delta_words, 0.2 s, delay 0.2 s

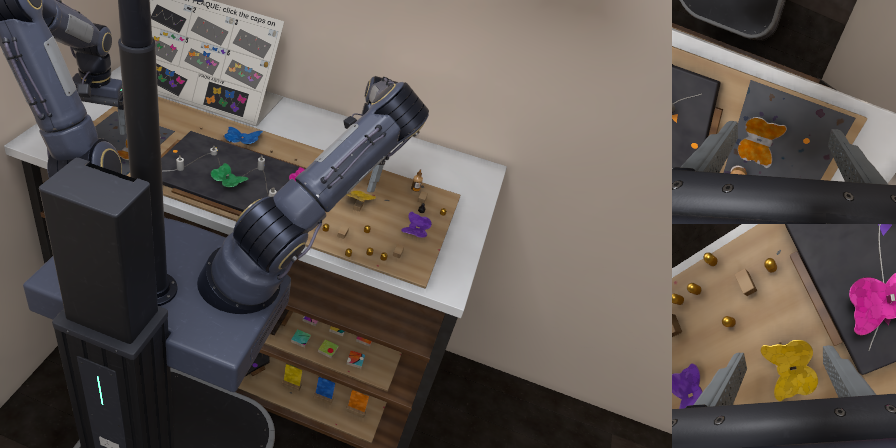R 182 975 1301, -14 92 -37, -75 15 65, 78. L -446 924 1348, 0 100 0, -100 0 9, 93. Base. Camera 1905, 9 65 75, 99 -13 0

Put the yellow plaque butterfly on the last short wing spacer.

R left 1 down 36 near 6 B500500500
